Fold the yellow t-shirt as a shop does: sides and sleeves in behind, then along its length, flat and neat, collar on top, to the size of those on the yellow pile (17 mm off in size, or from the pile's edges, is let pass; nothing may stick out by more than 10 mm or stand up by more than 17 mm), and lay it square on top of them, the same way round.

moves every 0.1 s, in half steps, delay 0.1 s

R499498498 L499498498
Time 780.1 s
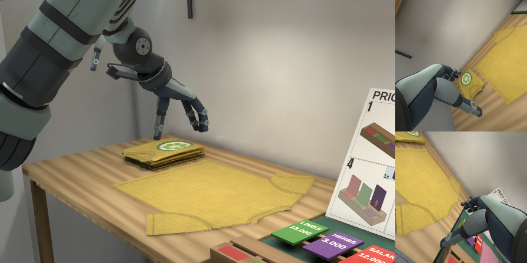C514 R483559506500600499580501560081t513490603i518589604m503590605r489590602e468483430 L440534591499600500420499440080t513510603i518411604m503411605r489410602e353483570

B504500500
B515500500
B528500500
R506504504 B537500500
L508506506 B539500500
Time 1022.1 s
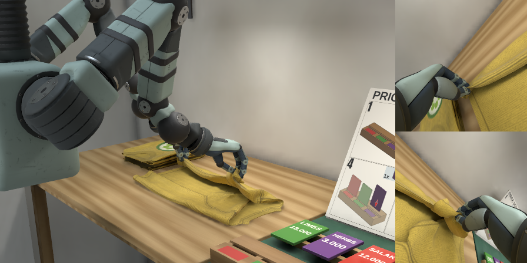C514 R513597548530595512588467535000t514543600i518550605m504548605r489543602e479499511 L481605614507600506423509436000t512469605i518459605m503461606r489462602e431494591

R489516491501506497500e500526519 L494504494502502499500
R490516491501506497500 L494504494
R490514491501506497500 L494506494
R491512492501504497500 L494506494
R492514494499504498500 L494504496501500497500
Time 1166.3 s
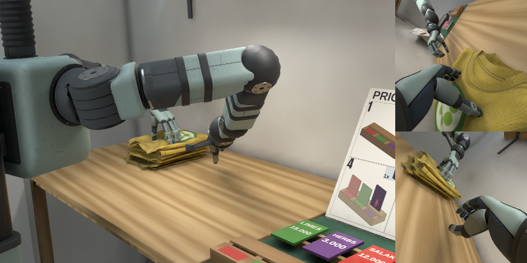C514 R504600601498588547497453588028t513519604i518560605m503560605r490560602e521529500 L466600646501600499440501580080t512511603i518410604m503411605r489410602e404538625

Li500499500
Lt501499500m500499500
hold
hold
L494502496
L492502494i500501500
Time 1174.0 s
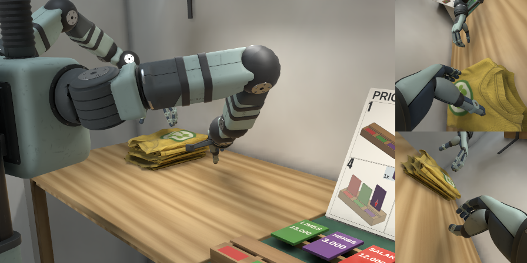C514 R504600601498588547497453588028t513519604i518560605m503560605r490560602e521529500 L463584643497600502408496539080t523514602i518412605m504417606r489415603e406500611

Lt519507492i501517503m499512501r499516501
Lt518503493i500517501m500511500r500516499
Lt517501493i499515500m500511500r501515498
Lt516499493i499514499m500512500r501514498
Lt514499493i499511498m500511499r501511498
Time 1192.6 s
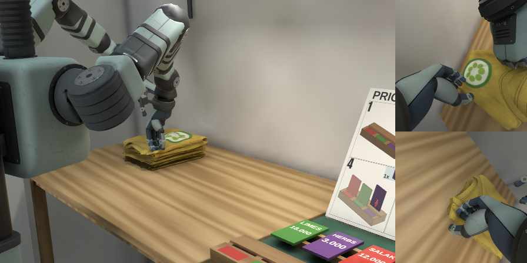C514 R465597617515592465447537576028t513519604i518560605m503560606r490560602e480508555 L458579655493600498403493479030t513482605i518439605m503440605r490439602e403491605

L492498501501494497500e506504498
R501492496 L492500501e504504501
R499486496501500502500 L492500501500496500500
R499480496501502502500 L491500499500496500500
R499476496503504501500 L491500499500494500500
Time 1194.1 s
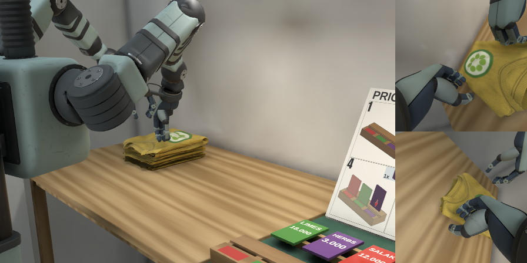C514 R470590617502596473463526589028t513519604i518560605m503560605r490560602e489504546 L450581658496600499407495465030t513482605i518439605m503440605r490439602e402489604

R525496500513532500500 L486504503502494499500
R525496500513532500500 L487506500502494499500
R525496500513532500500 L487506500
R526496502511532501500 L487506500499496498500
R527496504510532499500 L485508501499494498500
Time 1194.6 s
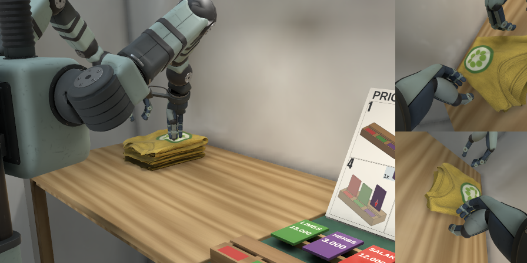C514 R477589618496599485492515599028t513519604i518560605m503560605r490560602e495503541 L447583658497600499408497460030t513482605i518439605m503440605r490439602e401489604

R524498502509532497500 L484510501502494499500
R520498504509530497500 L484510501502494499500
R519498506508528497500 L483510499501494497500
R517498507505528496500 L484510501501494497500
R513500508503526497500 L484512501500494500500
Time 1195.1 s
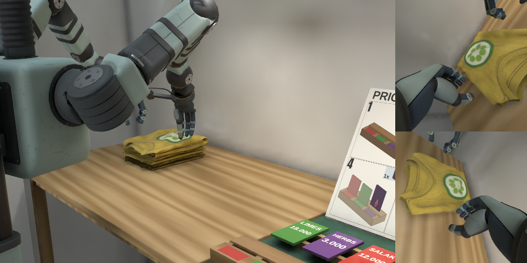C514 R483589620495600494521507597028t513519604i518560605m503560605r490560602e496503539 L443586659499600499411499455030t513482605i518439605m503440605r490439602e400489605

R512502511503526497500 L485512501500496500500
R515504512503526497500e492514520 L487512500501496497500
R516506511503526497500 L487512500501496497500
R516508511503528497500 L489512499
R516508509503526497500 L491512499500498500500
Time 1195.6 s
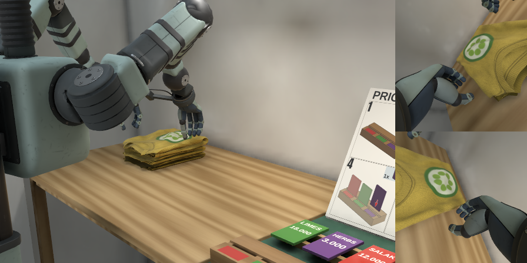C514 R487590624496600498545504589028t513519604i518560605m503560605r490560602e493505544 L440590660500600500413500451030t513482605i518439605m503440605r490439602e399490607

R514508510501526497500 L493512498500498500500
R514510510501524496500 L495512497
R511510509501522496500 L499510498502498499500
R509510508501518497500 L499508498
R506510504502514499500 L499508496500500500500
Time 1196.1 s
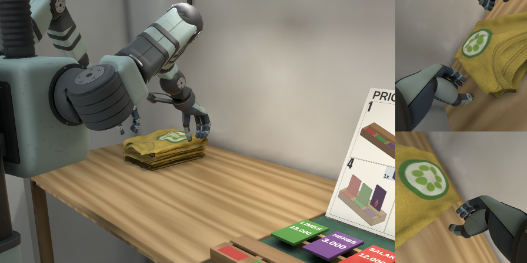C514 R491593627499600499564501577028t513519604i518560605m503560605r490560602e487508550 L438593660500600500414500450030t513482605i518439605m503440605r490439602e399491609

R504510501502510499500 L501510496
R500510500500508500500 L501508497
R500512500500506500500 L501508497
R499512498 L499508498
R499512498500502500500 L499506498
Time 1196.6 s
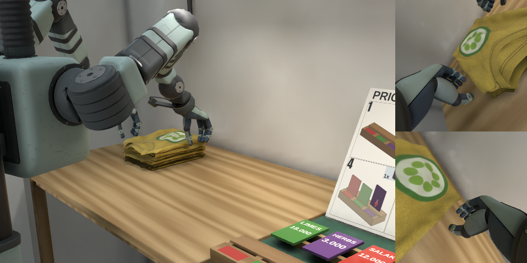C514 R492596628500600500570500571028t513519604i518560605m503560605r490560602e485511553 L438596660500600500414500450030t513482605i518439605m503440605r490439602e400493610

R499512498 L501506497
R499514498500502500500 L501506496
R497514499 L501506496
R497514499500502500500 L499506496
R499514498 L499504498
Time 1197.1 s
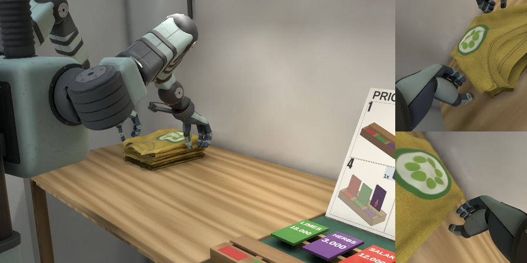C514 R492600628499600500571501570028t513519604i518560605m503560605r490560602e484514555 L439598660500600500414500450030t513482605i518439605m503440605r490439602e400495611

R499508498
R499502498
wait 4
L501498497
L503498495
hold
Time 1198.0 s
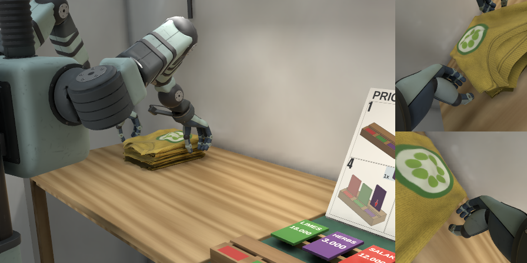C514 R492602629500600500572501570028t513519604i518560605m503560605r490560602e484515556 L439599660500600500414500450030t513482605i518439605m503440605r490439602e401495611

hold
hold
R503496495501498497500 L499498498500490500500
R503494490503496497500 L501498496500482500500
R504494488503496497500 L502498493500480500500
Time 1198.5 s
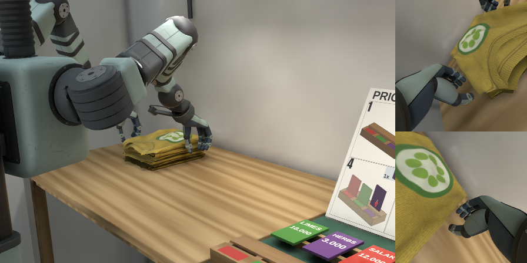C514 R492602628501600500571499571028t513519604i518560605m503560605r490560602e484515555 L439599660500600500416500446030t513482605i518439605m503440605r490439602e401495610

R506494487503496497500 L502498493500480500500
R506492487503494497500 L501498496500482500500
R506492487503492497500 L501498496502486499500
R506494485505492496500 L501498496502490499500
R506492485505492496500 L502498493500494500500
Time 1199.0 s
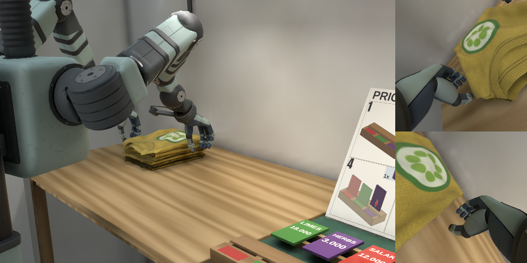C514 R494600626504600503567495574028t513519604i518560605m503560605r490560602e487512552 L439599659500600500426500433030t513482605i518439605m503440605r490439602e404493607

R508492485505492496500 L504498492500496500500
R508494485505492496500 L504498492500496500500
R507494483505490496500 L504498492
R505492484505490496500 L504500492500498500500
R507492483505490496500 L503500490500498500500
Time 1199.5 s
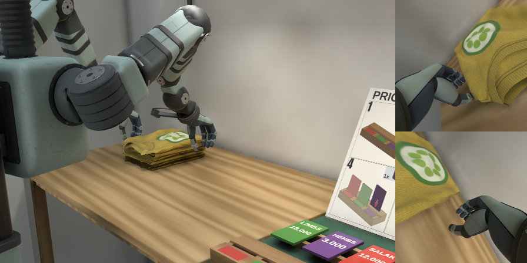C514 R496599622507599508560489579028t513519604i518560605m503560605r490560602e492509548 L440599657500600500428500430030t513482605i518439605m503440605r490439602e405493605

R507494483505490496500 L503498490500498500500
R507496483507488496500 L504498492
R507496483507488496500 L504498494
R506496481507488496500
R506498481508488497500e526504472
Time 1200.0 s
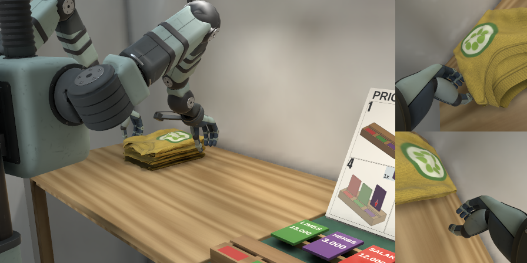C514 R498598618509598515551482584028t513519604i518560605m503560605r490560602e496507542 L441599656500600500429500429030t513482605i518439605m503440605r490439602e406493604

R506498481508486497500e528508471
R507498483507486496500e525506473
R507498483507486496500 L497496499
R504500482506486498500 L494494502
R504500482508486497500 L492490507500502500500
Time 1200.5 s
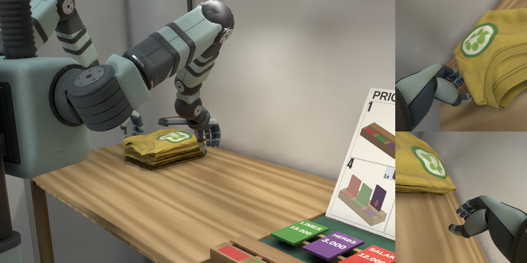C514 R500598614510597523539475589028t513519604i518560605m503560605r490560602e503508534 L441598656500600500429500430030t513482605i518439605m503440605r490439602e406493603

R506500481508486497500 L492488509500504500500
R504500482508486497500 L492486507500506500500
R505500484508486497500 L493484504500506500500
R505502484508486497500 L496484501500506500500
R504502482508486497500 L498484501500508500500
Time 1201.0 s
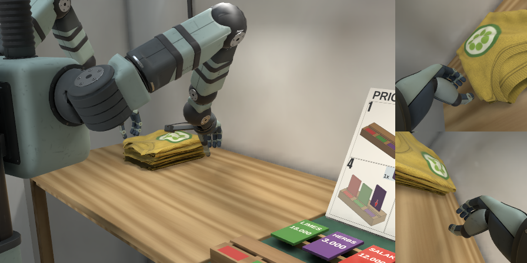C514 R501598610509595531526468591028t513519604i518560605m503560605r490560602e509509526 L440595658500600500426500433030t513482605i518439605m503440605r490439602e404491604

R504500482508486497500 L500484500500510500500
R503500484508486499500 L502484499500510500500
R503502484506486500500 L502484499501512502500
R504502486506486500500 L504482499499514503500
R504504486508486499500 L504480499499516503500
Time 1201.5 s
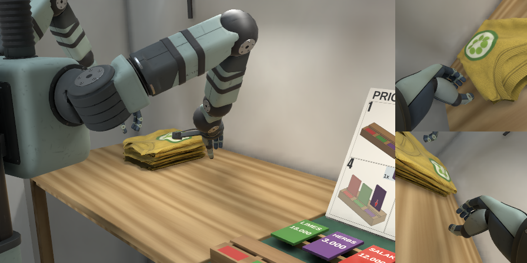C514 R502598606505592538513462591028t513519604i518560605m503560605r490560602e514513518 L441591658499600500420499441030t513482605i518439605m503440605r490439602e401489604

R502504487508488497500 L505480496499516503500
R502502487506488498500 L508480497499516503500
R502502487504488501500 L509480497499520503500
R500502487506490500500 L511478496499522503500
R501502489506490500500 L513478494497522503500
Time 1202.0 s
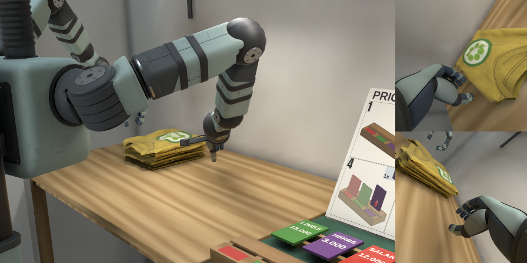C514 R503599602501590544503456590028t513519604i518560605m503560605r490560602e517517513 L443586658496600499411496455030t513482605i518439605m503440605r490439602e399488605

R501502491504490501500 L515476493497522505500
R501502491504492499500 L513478494499522504500
L509486495
L501494497500504500500
L497498499
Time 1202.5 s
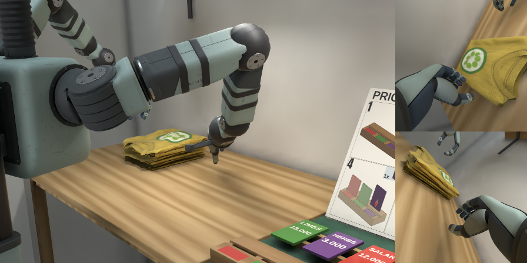C514 R504600601499588547497453588028t513519604i518560605m503560605r490560602e518519510 L446581657493600498405493470030t513482605i518439605m503440605r490439602e399488605

hold
hold
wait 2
R496500501 L497500499
hold
hold
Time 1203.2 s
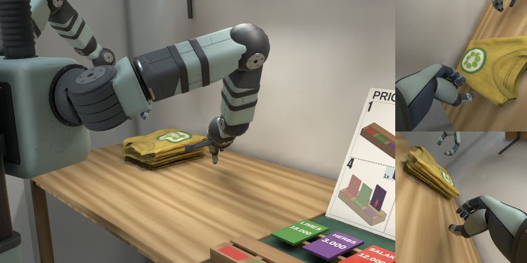C514 R503600601499588547497453588028t513519604i518560605m503560605r490560602e518520510 L446581657493600498405493471030t513482605i518439605m503440605r490439602e399488605

hold
L512504504499492498500t500497500i500503500m500503501r500503500
L527510510501484496500t500493499i500504499m500501500
L531512511501482496500t500498500i500502500r500501500
L529512511503482495500t500497500i500502500m500501500r500501500
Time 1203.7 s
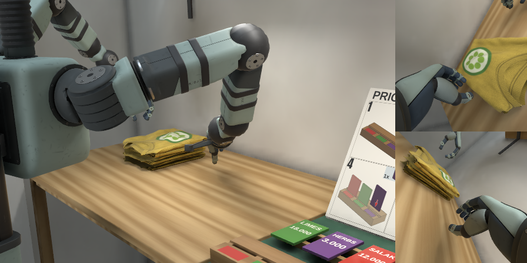C514 R503600601499588547497453588028t513519604i518560605m503560605r490560602e518520510 L450583658495600498407494464024t513478604i518442605m503441605r490441602e400490605

L527512510503484495500t500501500i500500501
L525512511501484497500
L524512509501486497500
L522514507503488497500i500500499
L517512507503488497500
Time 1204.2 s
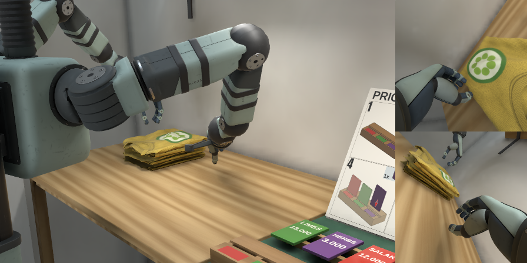C514 R503600601499588547497453588028t513519604i518560605m503560605r490560602e518520510 L458587661498600499413498450024t513479604i518442606m503442605r490442602e405494606

L515512506501488497500
L512512504501490497500
L510514503501492497500
L504516501501494497500
L504518501501494497500
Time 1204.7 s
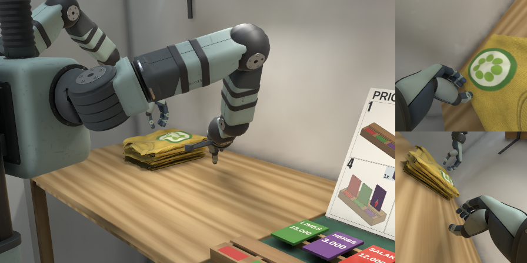C514 R503600601499588547497453588028t513519604i518560605m503560605r490560602e518520510 L462591663500600500418500442024t513479604i518443605m503442605r490442602e409497606

L503518501
L503520501500496500500
L502520499500494500500
L504518499501496497500
L502516499501496497500
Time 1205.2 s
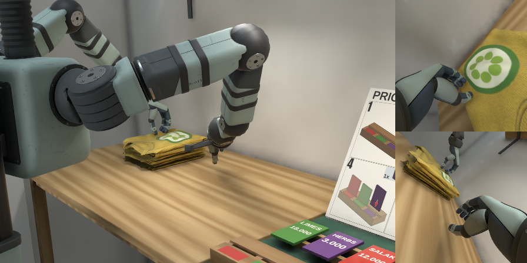C514 R504600601499588547497453588028t513519604i518560605m503560605r490560602e518520510 L463597663501600500421501438024t513479604i518443605m503442605r490442602e411501607

L500514500
L499510498
L497506499
L496502501
Li500500501
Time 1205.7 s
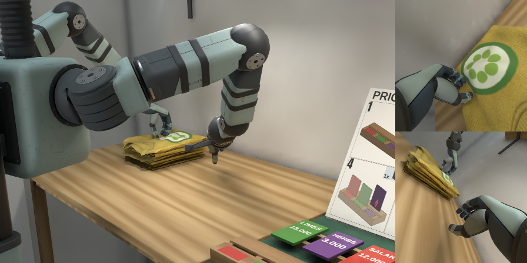C514 R503600601499588547497453588028t513519604i518560605m503560605r490560602e518520510 L464599663502600501422502437024t513479604i518443605m503442605r490442602e412503607

L496502501
L496500501500498500500
L496496501
L498492501500496500500i500499500
L499484498500492500500
L502478493500488500500
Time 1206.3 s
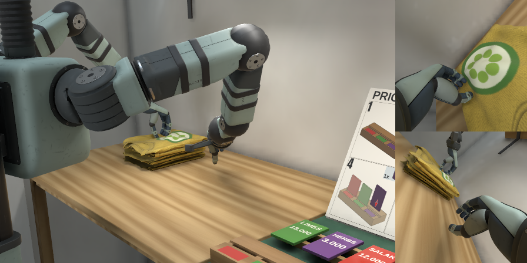C514 R504600601499588547497453588028t513519604i518560605m503560605r490560602e518520510 L463599664501600501423502436023t513479604i518443606m503442605r490442602e412503607

L503474490500486500500
L505474490502484499500
L505480490500484500500
L506488492500484500500
L507494489500482500500
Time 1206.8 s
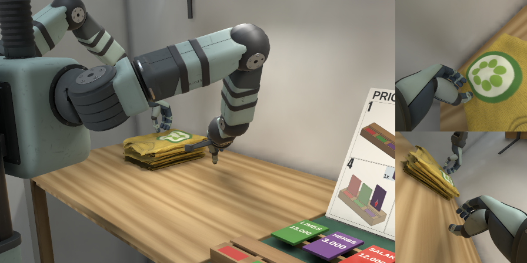C514 R503600601499588547497453588028t513519604i518560605m503560605r490560602e518520510 L465593662501600501432502426024t513479604i518442606m503442605r490442602e413498602

L508498487500482500500e506500494
L509498484499480498500e501502502
L511498484499478498500e504504499
L511500482500478500500e512508492
L512500479500478500500e514510491
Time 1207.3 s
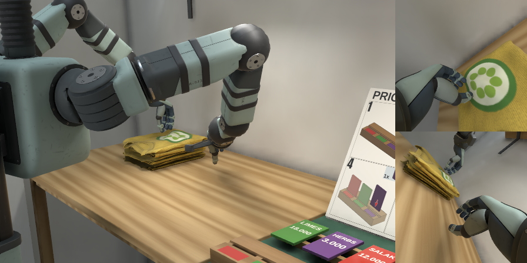C514 R504600601499588547497453588028t513519604i518560605m503560605r490560602e518520510 L468593659501600501447502415024t513479604i518442606m503442605r490442602e415498599

L512500479500478500500e509510497
L511500482500478500500e509512501
L508500485500480500500e511514501
L506500487500484500500e510514499
L505500490500490500500
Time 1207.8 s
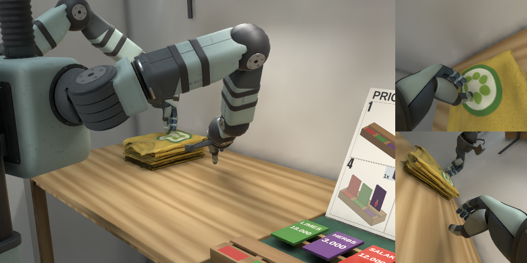C514 R504600601499588547497453588028t513519604i518560605m503560605r490560602e518520510 L472593654501600502465502406024t513479604i518442606m503442605r490442602e417499598

L504500492500492500500
L501504496
L499508496500498500500e503514509
L497512499500498500500e501516515
L497514499499496498500e503518514
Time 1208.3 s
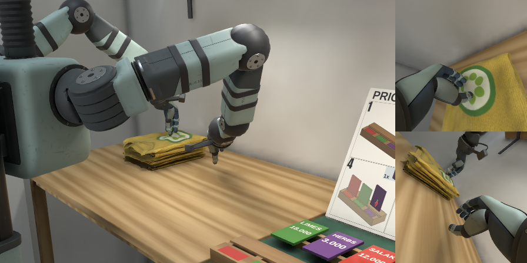C514 R504600601499588547497453588028t513519604i518560605m503560605r490560602e518520510 L473594652500600502472502404024t513479604i518442606m503442605r490442602e419501597

L499516498e506518511
R497498499 L499516498
L497514499
L497514499500498500500
L497510499
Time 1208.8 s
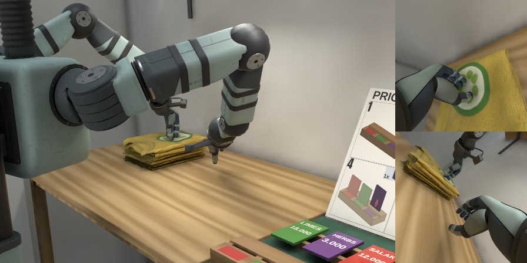C514 R504600601499588547497453588028t513519604i518560605m503560605r490560602e518520510 L473598652501600501473502404024t513479604i518442606m503442605r490442602e420505599

L497506499
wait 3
Lt500501501
hold
hold
L496494499t500501500i500501499
L496488499
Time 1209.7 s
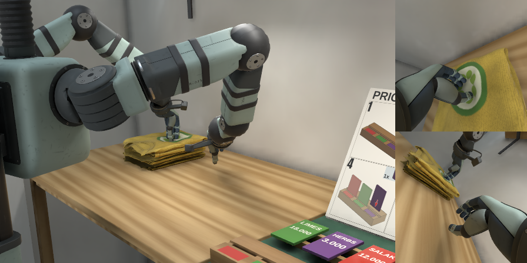C514 R504600601499588547497453588028t513519604i518560605m503560605r490560602e518520510 L473599652501600502474502403024t512479605i518442606m503442605r490442602e420506599

L496484499500502500500
L496480499
L495478497i500499501
L497480497t500499500
L497480499500502500500
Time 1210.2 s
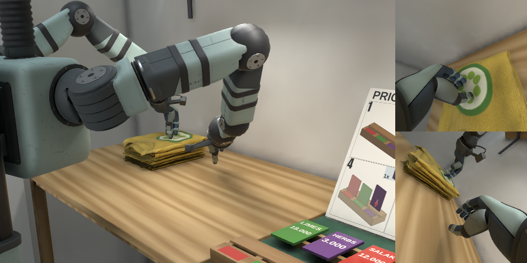C514 R504600601499588547497453588028t513519604i518560605m503560605r490560602e518520510 L473595652500600501474502404024t512480605i518443605m503442605r490442602e419503599

L498480501
L496488501
hold
hold
hold
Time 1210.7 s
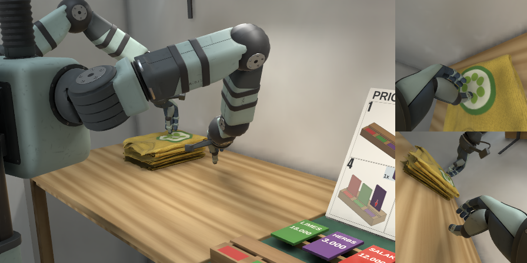C514 R504600601499588547497453588028t513519604i518560605m503560605r490560602e518520510 L473592652500600501473501404024t512479605i518442606m503442605r490442602e418500598

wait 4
L492492501500504500500t500503500i500498500m500497500r500497500
L486488503500508500500t500507500i500494500m500494500r500494500
L482484504500510500500t500510500i500491500m500491500r500491500
L482484502500512500500t500511500i500489500m500489500r500489500
L482482502500512500500t500512500i500489500m500489500r500488500
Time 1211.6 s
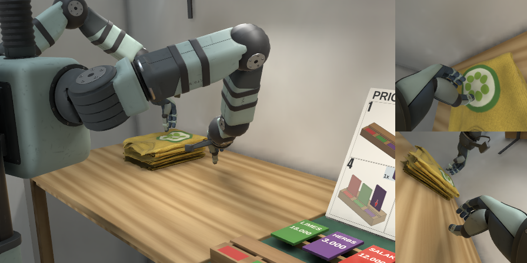C514 R504600601499588547497453588028t513519604i518560605m503560605r490560602e518520510 L471590652500600501467501406038t512486605i518436606m503435605r490435602e415498599

L480484503498514501500t500510500i500491500m500491500r500490500
L478482503498514501500m500494500r500494500
L474482505498516501500
L474480505500516500500
L473480503500516500500
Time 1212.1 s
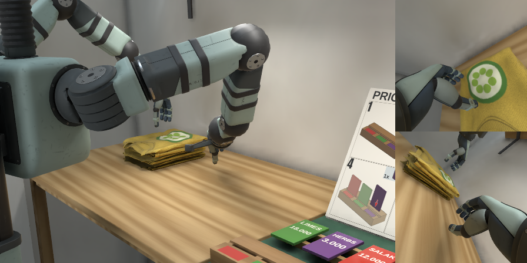C514 R504600601499588547497453588028t513519604i518560605m503560605r490560602e518520510 L465585653500600500454500411059t512497605i518425606m503425605r489424602e408492601

L473482503498518501500
L472484503498518501500
L470486504498518501500
L472484503498520501500
L470486504499520503500
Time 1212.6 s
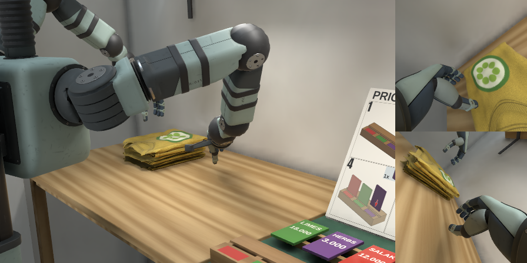C514 R504600601499588547497453588028t513519604i518560605m503560605r490560602e518520510 L458581654499600499440499420060t512497605i518425606m503424605r489424602e399487603

L470488504499518503500
L469490502499518503500
L472488503498520501500
L470488504498518501500
L469490502499518503500
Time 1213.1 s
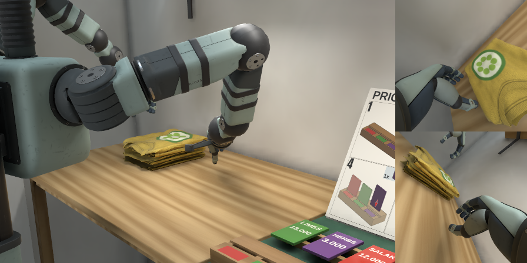C514 R503600601499588547497453588028t513519604i518560605m503560605r490560602e518520510 L451578655498600498426497433060t512497605i518425606m503424605r489424602e390484606

L471492501499518503500
L473492501498516501500
L473492501498514501500
L475494500499514503500
L477496501499514503500
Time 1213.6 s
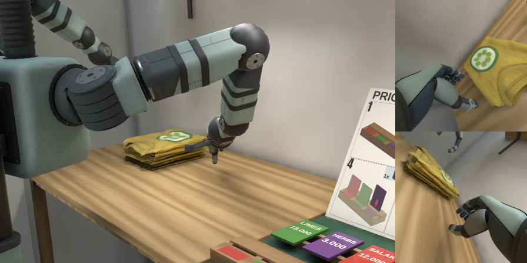C514 R503600601499588547497453588028t513519604i518560605m503560605r490560602e518520510 L444576655496600497417495445060t512497605i518425606m503424605r489424602e382482607

L477496501499514503500
L479496501501512502500
L483496499500508500500
L491498499
L496500499500502500500
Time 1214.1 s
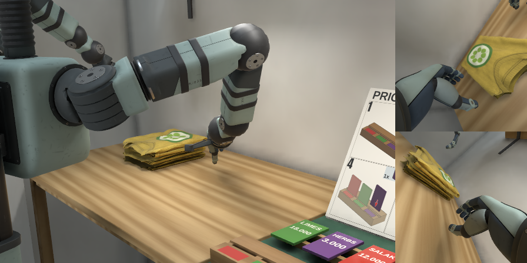C514 R503600601499588547497453588028t513519604i518560605m503560605r490560602e518520510 L439575656494600497411494454060t512497605i518425606m503424605r489424602e377482608

hold
hold
hold
hold
hold
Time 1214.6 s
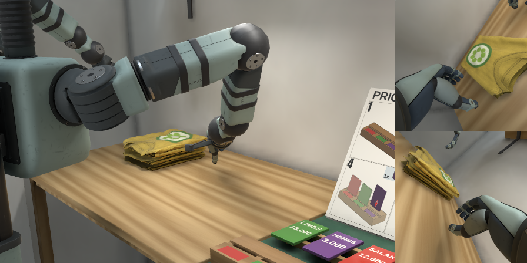C514 R503600601499588547497453588028t513519604i518560605m503560605r490560602e518520510 L439575656494600497411493455060t512497605i518425606m503424605r489424602e377482609

hold
hold
hold
hold
hold
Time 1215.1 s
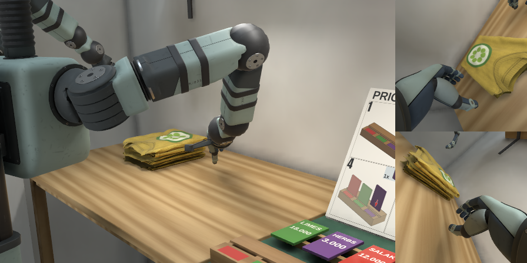C514 R503600601499588547497453588028t513519604i518560605m503560605r490560602e518520510 L439575656494600497411493455060t512497605i518425606m503424605r489424602e377482609

done
